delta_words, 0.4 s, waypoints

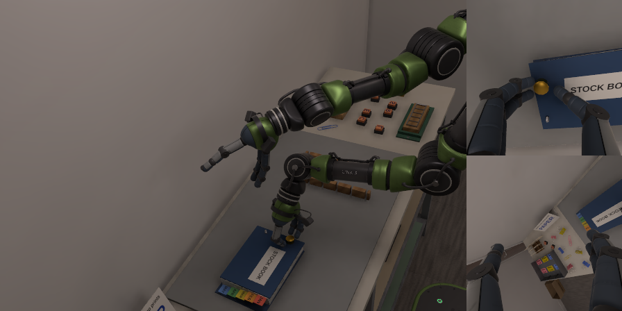R -81 813 940, -61 78 -15, 71 62 33, 126, tips 0 -75 145, 12 74 147, -12 74 146. L 41 1173 1057, 3 100 4, -71 5 -71, 30, tips 0 24 145, 12 -23 146, -12 -23 146. Base. Camera 1243, -6 63 78, 100 10 0

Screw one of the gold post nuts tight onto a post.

R right 0t500500500i500500500m500500500 L right 5 up 1 near 3 tipnear 1 ccw 60 tipright 1 open 1t500501500i500499500m500499500 B500500500
